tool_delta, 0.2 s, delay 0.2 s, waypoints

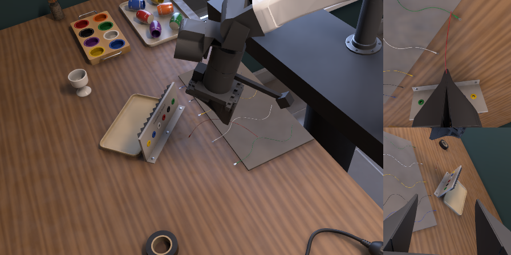R 33 534 927, -29 31 -91, -80 -60 5, 75. L 11 639 578, -27 96 6, -37 -4 -93, 0. Camera 1547, -7 75 66, 100 10 0

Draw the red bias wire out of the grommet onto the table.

R500500500 L503499499499501495500
